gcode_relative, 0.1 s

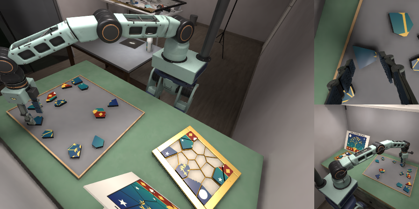R 678 -334 57, 7 -10 -99, -79 -61 1, 56. Base. Camera 754 327 628, -62 -33 -71, -56 82 11

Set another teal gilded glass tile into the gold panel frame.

G91 G1 X0.2 Y-1.5 Z-5.0
